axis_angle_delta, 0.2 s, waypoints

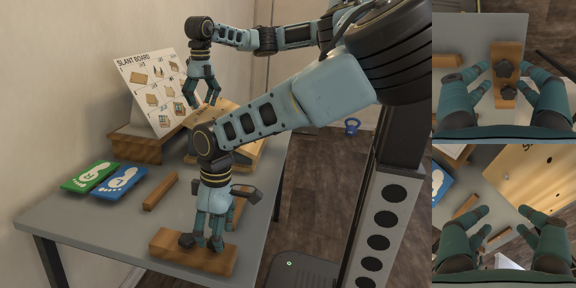R 466 61 243, -1 0 -100, -58 -82 0, 44, tips 19 -30 131, 19 30 131, -19 30 131, -19 -30 131. L 255 429 79, 0 0 -100, -8 100 0, 44, tips 19 30 131, 19 -30 131, -19 -30 131, -19 30 131. Base. Camera 71 847 499, 36 -83 -42, -92 -40 0

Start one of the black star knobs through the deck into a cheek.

right position: 0.1 0.0 0.1; rotation: -0.20 -0.61 0.76 0.4; gripper: 4.3; thumb: 0.0 0.0 0.0; index: 0.0 0.0 0.0; middle: 0.0 0.0 0.0; ring: 0.0 -0.1 0.0
left position: 0.0 0.0 -1.5; gripper: 4.5; thumb: 0.0 0.0 0.0; index: 0.0 0.0 0.0; middle: 0.0 0.0 0.0; ring: 0.0 0.0 0.0
base: 0.0 0.0 0.0
